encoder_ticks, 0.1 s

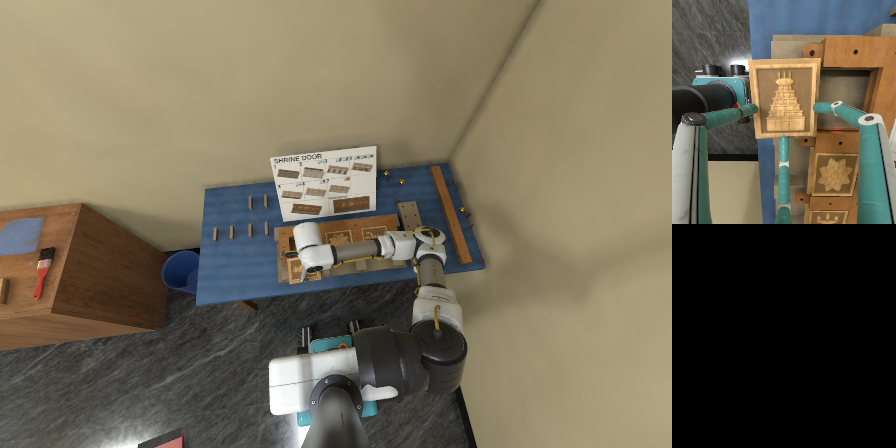R joints 54 24 -83 126 58 -100 126, 375 35 91, 0 3 -100, 87 -50 -2, 74, tips 0 -51 199, 48 28 199, -20 12 197. Torso joints 451. Base. Camera 41 -14 1155, 43 -5 -90, -13 -99 0
2666,2323,1098,3479,2705,914,3483,74,0,-51,199,48,28,199,-20,12,197,451,0,0,2048

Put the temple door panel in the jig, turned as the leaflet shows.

2664,2323,1097,3477,2702,914,3488,58,1,-29,196,24,3,194,-16,8,196,451,0,0,2048
